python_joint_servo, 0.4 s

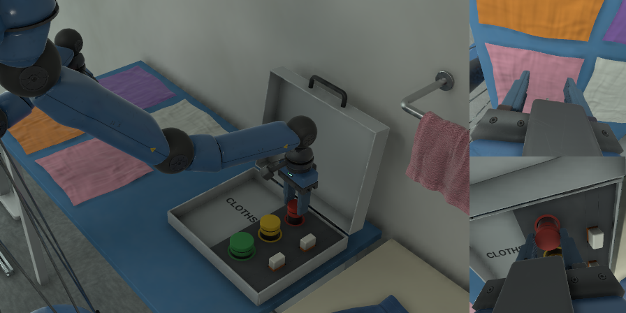R joints 11 37 51 0 -88 -11, 634 -319 90, 1 0 -100, 0 -100 0, 40. L joints 22 -7 119 0 -112 68, 357 329 123, 0 -1 -100, 100 0 0, 60. Torso joints 741. Base. Camera -221 -1235 1198, 46 64 -61, 81 -58 0
right.servo_j([0.187, 0.645, 0.896, 0.002, -1.533, -0.187])
right.gripper.move(0.040)
left.servo_j([0.387, -0.118, 2.075, 0.005, -1.961, 1.184])
left.gripper.move(0.060)
torso.move(0.741)
base.move(0.000, 0.000, 0.000)

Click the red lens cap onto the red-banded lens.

right.servo_j([0.187, 0.658, 0.833, 0.001, -1.489, -0.187])
right.gripper.move(0.001)
left.servo_j([0.379, -0.111, 2.069, 0.002, -1.965, 1.191])
torso.move(0.740)
